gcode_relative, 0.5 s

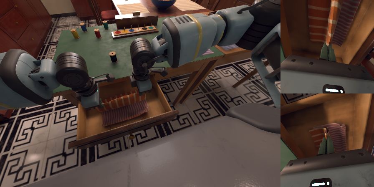R 467 -98 751, 1 0 -100, -100 0 -1, 2. L 459 96 748, 0 0 -100, -100 0 0, 2. Base. Camera 228 -21 1132, 52 -16 -84, -30 -96 0

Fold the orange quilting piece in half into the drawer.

T1 G91 G1 X-27.4 Y-0.4 Z-25.6 A0.0 B0.0 C0.0 S1.6
T2 G91 G1 X-27.3 Y0.3 Z-25.5 A0.0 B0.0 C0.0 S0.6
